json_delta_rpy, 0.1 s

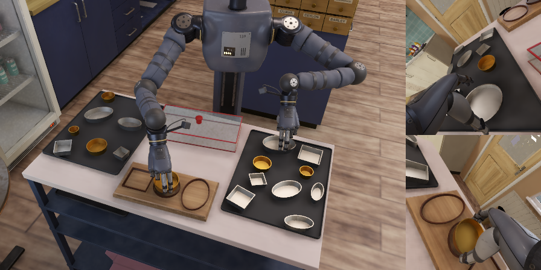R 709 -256 63, 0 0 -100, 98 20 0, 82, tips 16 -3 124, 24 95 126, 5 95 125, -10 43 56, -22 42 51. L 472 179 56, 0 0 -100, -100 1 0, 96, tips 15 12 123, 24 -105 124, 6 -106 125, -10 -40 66, -22 -39 60. Base. Camera 1535 -130 1039, -74 0 -68, -2 100 2

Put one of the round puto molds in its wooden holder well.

{"right": {"position": {"x": -0.2, "y": -0.3, "z": -4.1}, "grip": 0.71}, "left": {"position": {"x": 0.2, "y": 0.1, "z": -6.5}}}
